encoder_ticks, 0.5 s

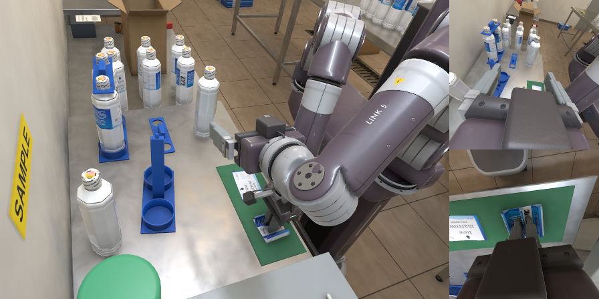R joints -52 37 33 79 1 31 -133, 325 146 16, -1 0 -100, -7 100 0, 12. L joints 19 31 -2 99 -117 -92 48, 461 118 349, 0 -94 -34, -100 0 0, 94. Torso joints 663. Base. Camera 683 487 693, -34 -64 -69, -93 35 13
1462,2471,2421,2948,2054,2402,538,12,2264,2396,2026,3175,712,1003,2595,94,663,0,0,2048

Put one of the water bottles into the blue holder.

1462,2405,2400,2980,2055,2458,537,12,2264,2396,2026,3176,713,1003,2595,94,663,0,0,2048
